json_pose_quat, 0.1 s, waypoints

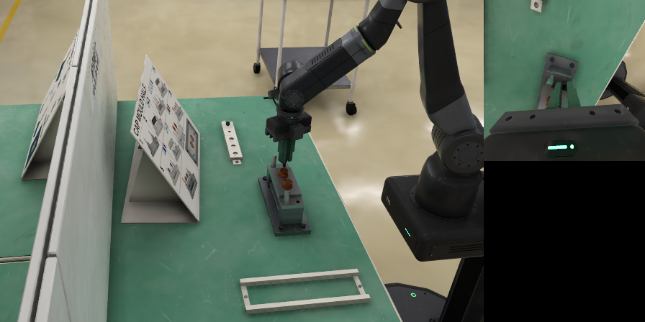R 448 -153 104, 0 0 -100, -93 -36 0, 11. Base. Camera 797 1026 917, -16 -81 -56, -99 17 4
{"arm": {"position": [0.448, -0.153, 0.104], "rotation": [0.001, -0.826, 0.564, 0.002], "gripper": 0.011}, "base": [0.000, 0.000, 0.000]}

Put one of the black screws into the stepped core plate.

{"arm": {"position": [0.447, -0.153, 0.097], "gripper": 0.000}}
